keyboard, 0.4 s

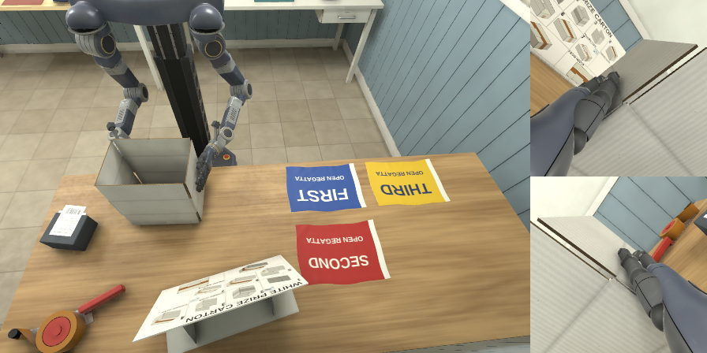R -434 796 532, 93 -5 -37, -38 -8 -92, 31, tips 55 104 74, 27 145 95, 4 155 100, -18 147 96, -40 123 84. L -279 796 543, -89 -6 -45, -46 8 89, 30, tips 56 -104 74, 27 -144 97, 5 -154 101, -18 -146 97, -40 -124 84. Base. Camera 1745, 3 84 54, 100 -3 0

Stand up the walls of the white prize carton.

R> f4 x4 index 0 0 1 middle 1 -1 0 ring 0 -1 0 L> f5 x15 index 0 -1 -1
